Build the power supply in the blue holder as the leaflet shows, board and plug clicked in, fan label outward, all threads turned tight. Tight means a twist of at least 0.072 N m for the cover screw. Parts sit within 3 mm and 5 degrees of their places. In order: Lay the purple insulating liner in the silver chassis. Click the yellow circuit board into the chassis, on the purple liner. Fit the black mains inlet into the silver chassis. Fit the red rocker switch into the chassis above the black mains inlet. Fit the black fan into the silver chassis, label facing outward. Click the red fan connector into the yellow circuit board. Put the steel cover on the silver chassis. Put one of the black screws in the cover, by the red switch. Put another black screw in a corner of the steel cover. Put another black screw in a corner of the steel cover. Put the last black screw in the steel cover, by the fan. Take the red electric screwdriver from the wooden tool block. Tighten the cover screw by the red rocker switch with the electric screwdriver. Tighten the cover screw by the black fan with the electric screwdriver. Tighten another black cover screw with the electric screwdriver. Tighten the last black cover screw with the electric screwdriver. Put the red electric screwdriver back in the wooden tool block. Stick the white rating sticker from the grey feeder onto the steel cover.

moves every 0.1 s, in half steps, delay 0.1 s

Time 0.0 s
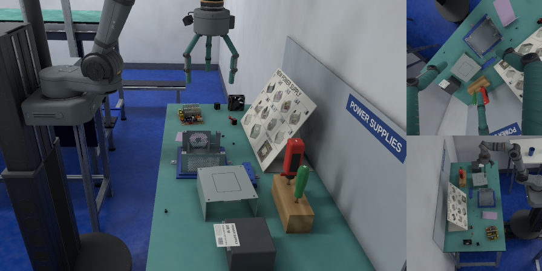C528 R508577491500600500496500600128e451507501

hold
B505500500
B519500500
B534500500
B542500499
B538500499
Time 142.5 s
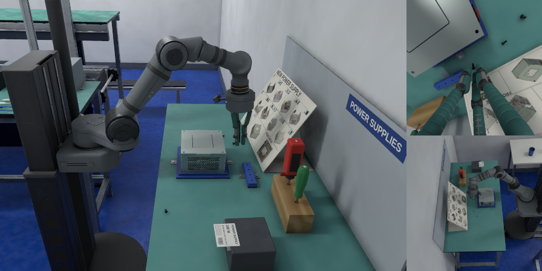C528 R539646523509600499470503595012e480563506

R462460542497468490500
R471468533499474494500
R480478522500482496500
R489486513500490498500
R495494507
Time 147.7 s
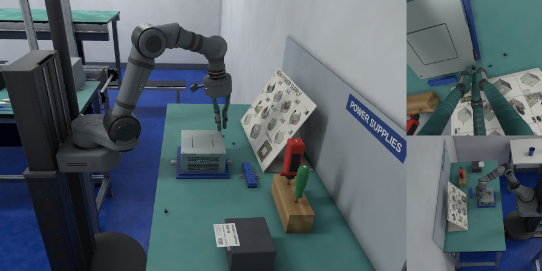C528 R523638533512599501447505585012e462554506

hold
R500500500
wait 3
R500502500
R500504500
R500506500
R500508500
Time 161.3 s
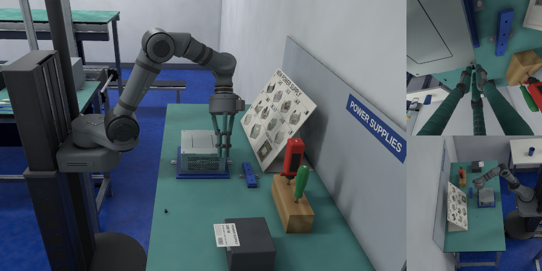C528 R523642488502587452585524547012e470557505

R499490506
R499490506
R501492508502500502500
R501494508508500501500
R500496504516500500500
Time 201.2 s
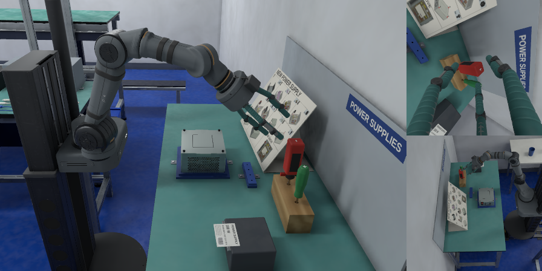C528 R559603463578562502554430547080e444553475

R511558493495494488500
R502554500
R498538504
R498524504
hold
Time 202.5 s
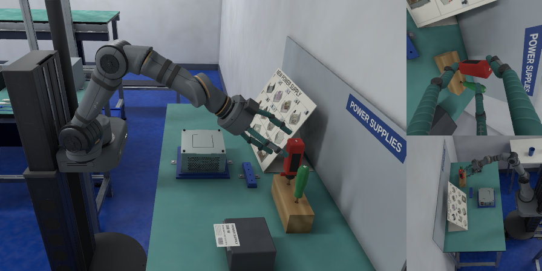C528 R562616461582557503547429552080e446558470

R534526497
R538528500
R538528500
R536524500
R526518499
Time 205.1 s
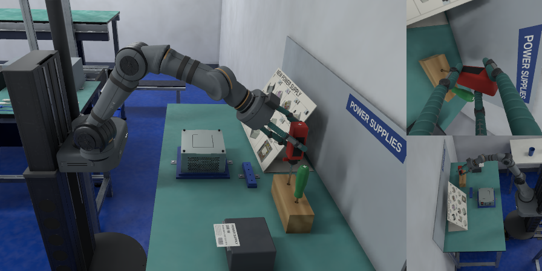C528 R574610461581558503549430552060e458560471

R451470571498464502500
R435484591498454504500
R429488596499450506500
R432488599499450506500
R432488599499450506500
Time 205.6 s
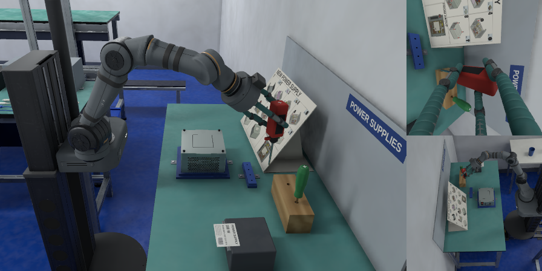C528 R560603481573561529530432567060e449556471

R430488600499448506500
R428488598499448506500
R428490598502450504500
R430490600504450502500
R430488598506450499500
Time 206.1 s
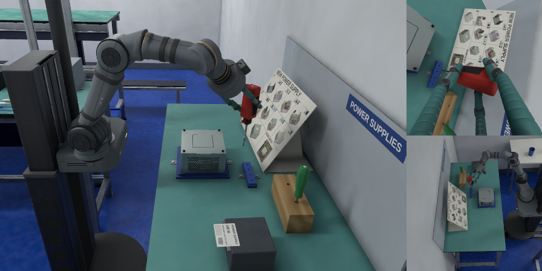C528 R541600507551564558500433574060e446555473

R431488595506450497500
R436492585508456495500
R443494574508462497500
R454496559506468497500
R467500548506474497500
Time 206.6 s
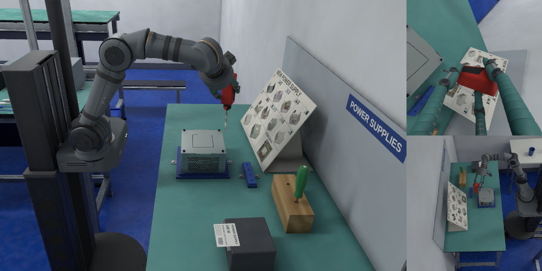C528 R524598528526559576470430565059e446555476

R477502532504484498500
R486500520502490500500
R491498509
R498500502502498500500
hold
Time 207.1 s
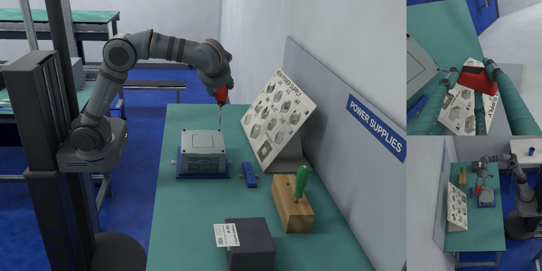C528 R520598535518557580462429559059e448555478

hold
hold
hold
hold
R498506502498500498500
R496512502
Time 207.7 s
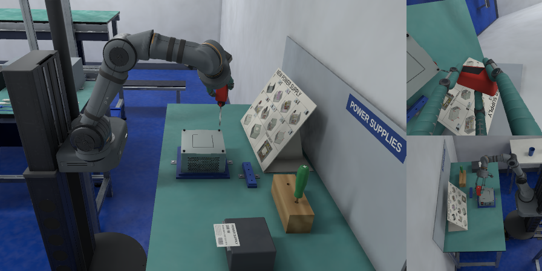C528 R520598535518557580462429559059e448556477

R496514502498502498500
R498514500498502498500
R498512500
R498508500
R500510502
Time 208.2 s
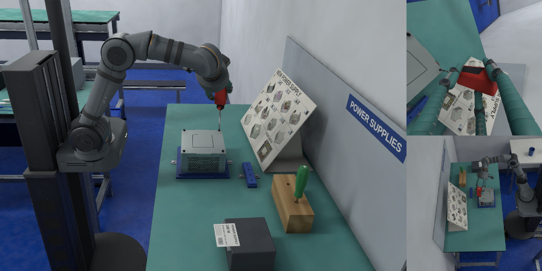C528 R519602535519558579462430561059e447555478

R500510500
R502512500
R502514502
hold
R502516502
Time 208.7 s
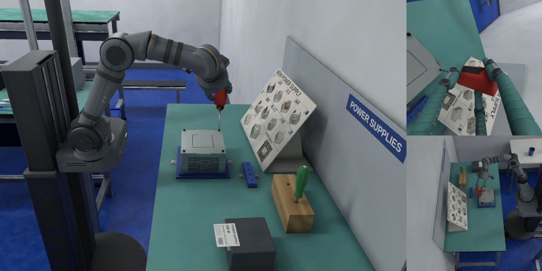C528 R519602535520558579461430561059e446555478

hold
hold
R504516502
hold
R504516502
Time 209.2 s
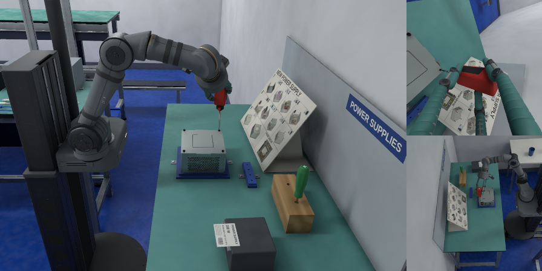C528 R519603535520558579461431561059e446555478

hold
R504518502
hold
hold
hold
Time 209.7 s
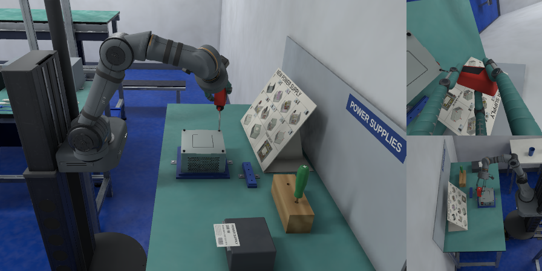C528 R519603535520558579461430561059e446555478

hold
hold
hold
hold
hold
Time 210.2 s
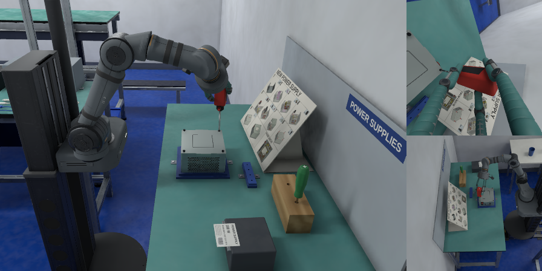C528 R519603535520558579461430561059e447555478

hold
hold
hold
hold
hold
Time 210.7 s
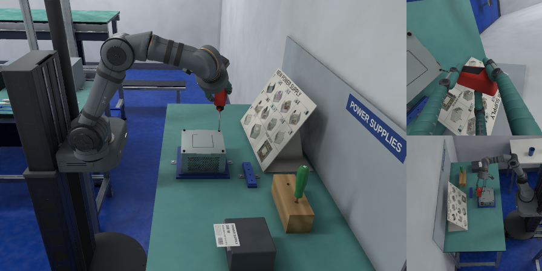C528 R519603535519558579461431560059e447555478

hold
hold
hold
hold
hold
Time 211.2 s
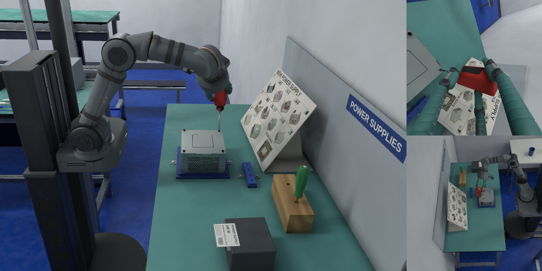C528 R519603535518558579461431560059e448555478

hold
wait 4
R504510500500498502500
R502504500500494502500
R502502500500494500500
R502498500
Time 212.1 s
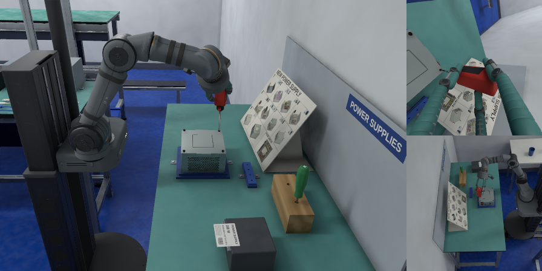C528 R519603535517559579460430560059e449556478

R502492500
R500484500
R498472500e496500498
R490464499e492500497
R466474497
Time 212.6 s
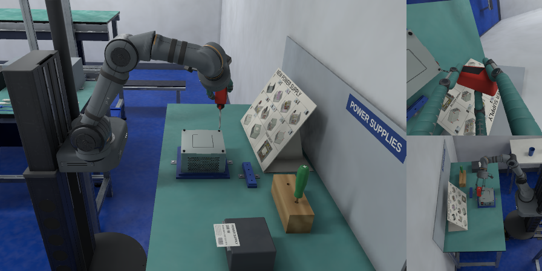C528 R519600535516558580459431559059e449556478

R439486498502502500500
R417494496
R405496496500502500500
R411498497500502502500
R421500498
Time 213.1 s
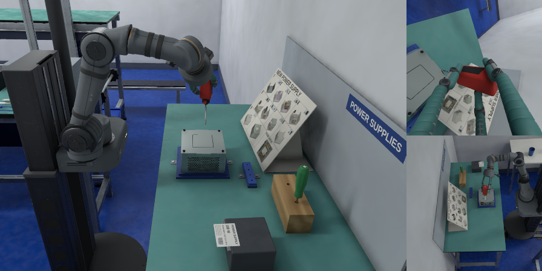C528 R503596534518558580460430559059e431551477

R437504496500500502500
R451508497
R466508499
R480504500
R492502499
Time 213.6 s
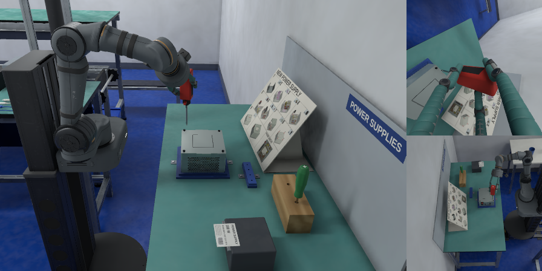C528 R487598534519557580461430560059e415549477

hold
hold
hold
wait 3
R500506500498502500500
R498514502
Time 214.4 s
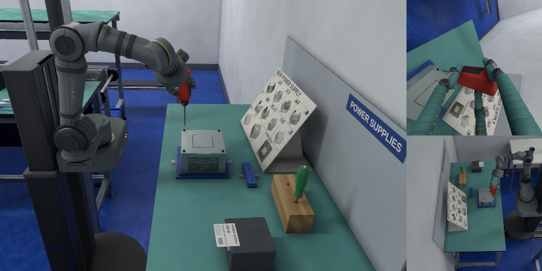C528 R486598534518558580461430560059e415549477

R498516502498502500500
R498514500
R498510498
R498510498
R500508500
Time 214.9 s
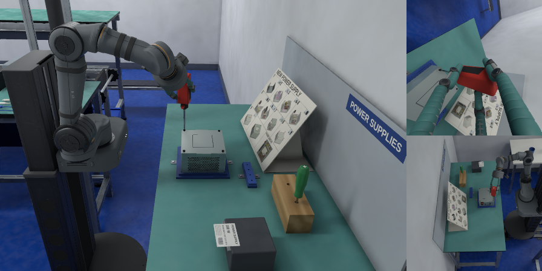C528 R486602534519559579462430561059e414549477

R500510500
R502512500
R502512500500500502500
hold
R502514502
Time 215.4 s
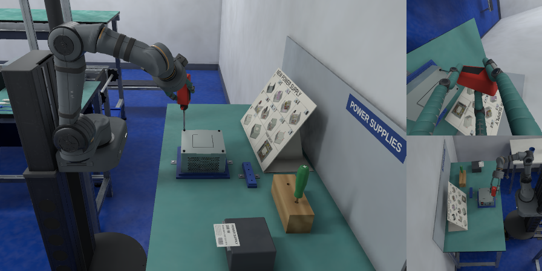C528 R486602534519558579462430561059e414549477

hold
hold
hold
R500514500
R500516500
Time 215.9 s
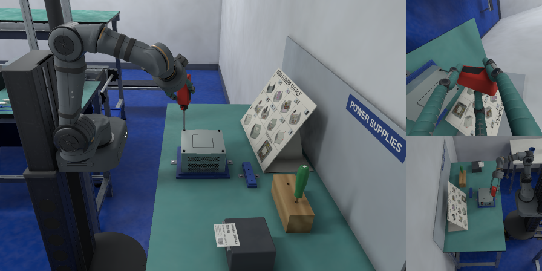C528 R486603534519559579462430561059e414549477

hold
hold
R502516502
hold
hold
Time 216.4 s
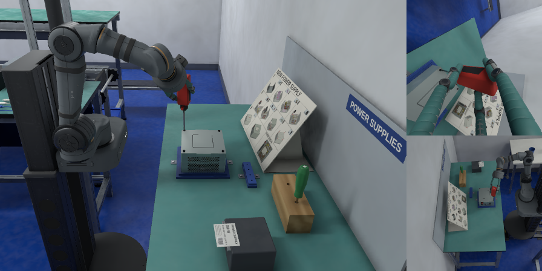C528 R486603534520558579462430561059e414549477

hold
hold
hold
hold
hold
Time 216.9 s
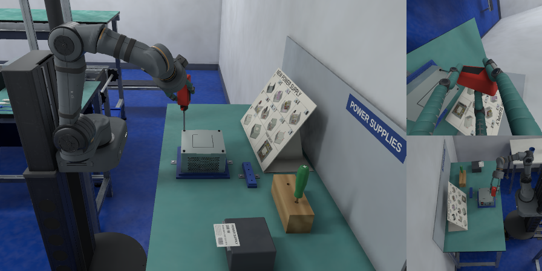C528 R486603534519558579462430561059e414549477

hold
hold
hold
hold
hold
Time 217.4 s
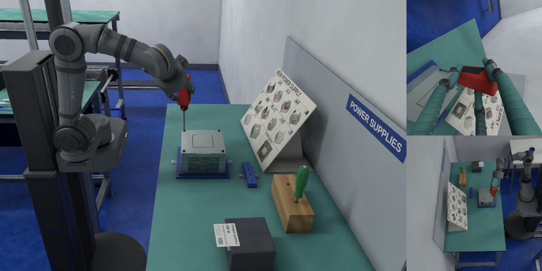C528 R486603534519559579462430561059e415549477

hold
hold
hold
hold
hold
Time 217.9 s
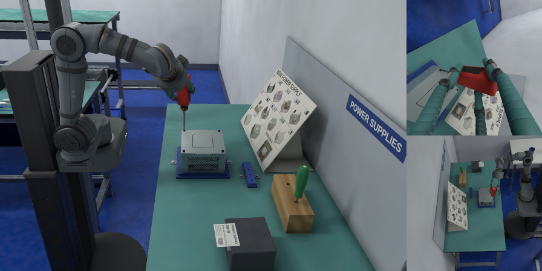C528 R486603534518559579462430561059e415549477

hold
hold
hold
hold
hold
R502508500500498502500
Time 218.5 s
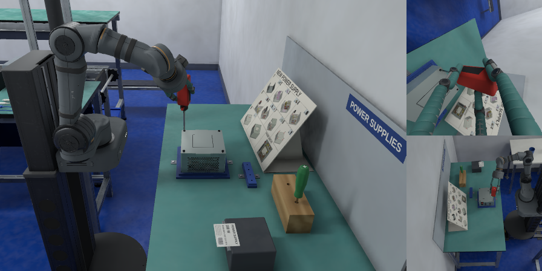C528 R486603534519559579462430561059e415549477

R502504500500494502500
R502500500500494502500
R500496500500496500500
R498490500
R498482498
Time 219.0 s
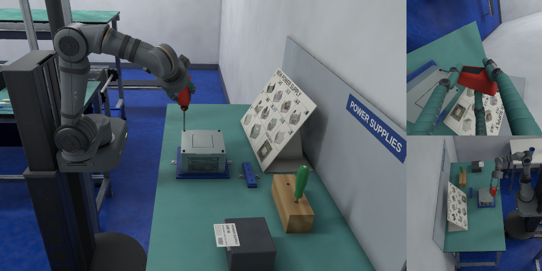C528 R486603534515559579460430559059e417549477

R499472494
R502466482
R503476455
R503490427502502500500
R502498405502504500500
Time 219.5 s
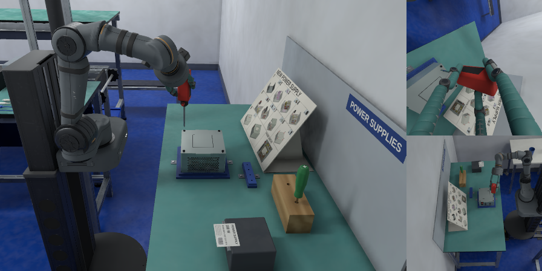C528 R486597527516559579460430560059e416549476

R503500395
R504500401500502500500
R503502413
R501506430500502500500
R500508446
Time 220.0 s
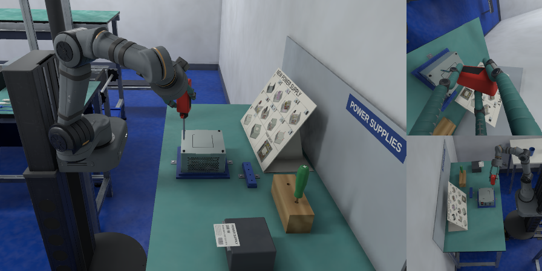C528 R487597503518558579461430560059e420551469

R501506466
R502506480
R501504490
hold
hold
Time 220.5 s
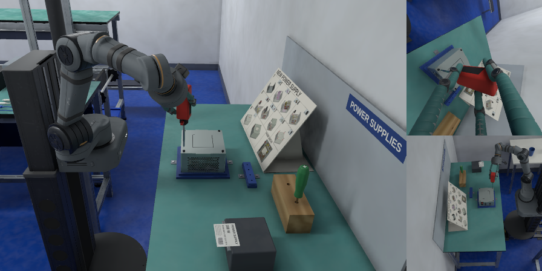C528 R487598495518558579462430560059e423552465

hold
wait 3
R500506502500502500500
R500512502
R500514502
R500512500
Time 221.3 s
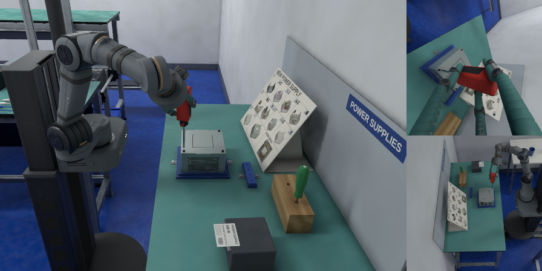C528 R487600496519558579462430560059e422552466

R500512500
R498510500
R500510502
R500512502
R500514502502500500500
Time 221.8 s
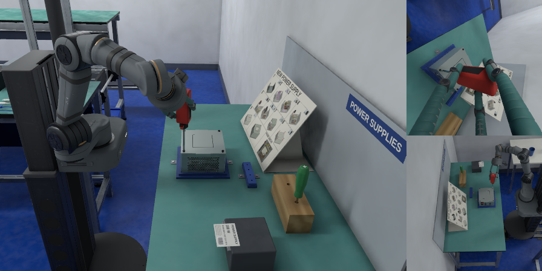C528 R487602496519559579462430561059e422552466

hold
R502514502
hold
R502516502
R502516502
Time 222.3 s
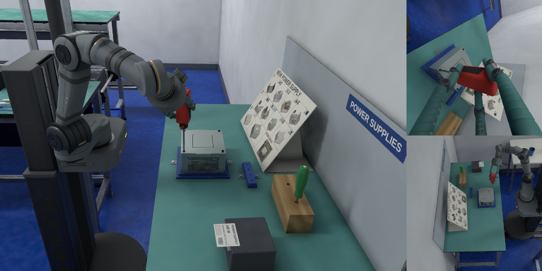C528 R487602496520558579462430561059e422552466

hold
hold
R502516502
R502518502
hold
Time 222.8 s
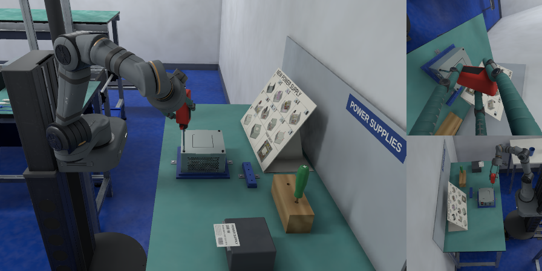C528 R487602496520558579462430561059e422552466

hold
hold
hold
hold
hold
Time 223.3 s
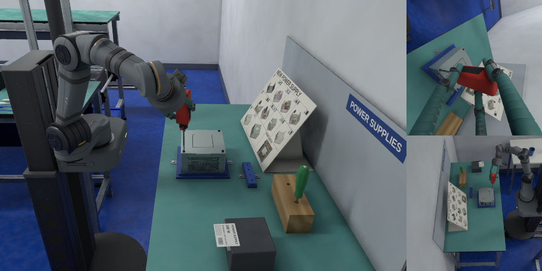C528 R487603496520558579462430561059e422552466

hold
hold
hold
hold
hold
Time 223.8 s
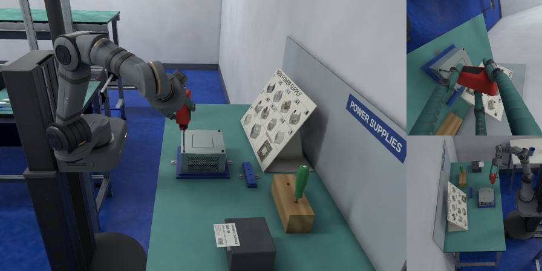C528 R487603496520558579462430561059e422552466

hold
hold
hold
hold
hold
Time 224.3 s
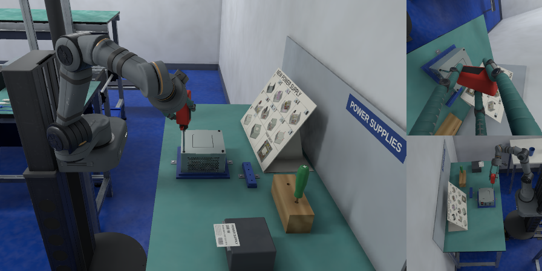C528 R487603496518559579461431561059e423553465

hold
hold
hold
hold
hold
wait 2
